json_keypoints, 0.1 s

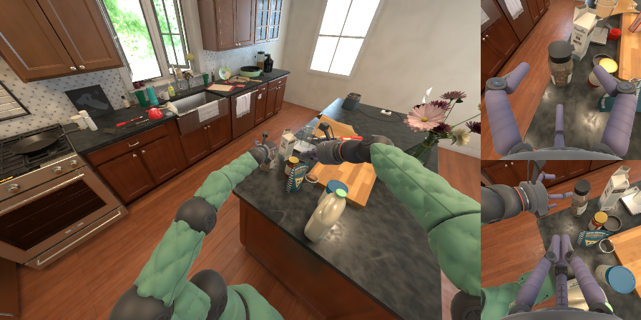R 581 200 393, 22 75 -63, 94 1 34, 4. L 649 425 261, 83 31 -47, 51 -77 39, 102. Camera 36 58 811, 55 50 -67, 67 -74 0
{"right": {"points": [554.4, 110.4, 468.6, 569.3, 200.1, 389.4, 592.0, 200.3, 397.6]}, "left": {"points": [550.4, 388.5, 317.6, 680.4, 378.2, 284.4, 618.6, 472.1, 237.1]}}

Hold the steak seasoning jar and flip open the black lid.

{"right": {"points": [561.6, 150.0, 444.3, 578.5, 232.4, 357.7, 603.9, 232.8, 367.2]}, "left": {"points": [595.6, 389.9, 283.4, 724.4, 390.7, 244.2, 650.9, 474.3, 194.3]}}
